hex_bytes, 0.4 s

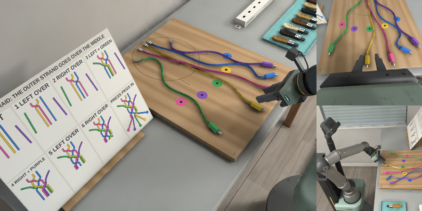R 308 695 657, -52 75 41, 62 0 79, 34. Camera 751, 0 75 66, 100 0 0

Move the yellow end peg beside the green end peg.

7FF7877EF7C380D83BB1B
